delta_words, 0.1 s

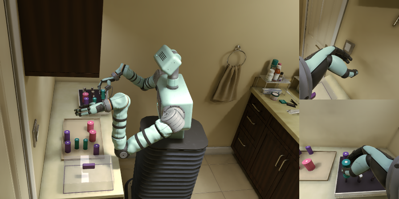R -167 1003 1612, -11 73 -68, -99 -1 15, 20, tips 12 22 104, 17 55 105, 3 55 105. L -221 801 1105, -92 33 21, 26 11 96, 31, tips 13 -17 104, 18 -61 105, 4 -61 105. Base. Camera 2013, 8 53 84, 99 -14 0

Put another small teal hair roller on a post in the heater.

R right 1 down 5 near 1 tipnear 2 tipleft 2 close 15t501507499i500495499m500498499 L right 0 close 1t500500500i500500500m500500500 B500500500
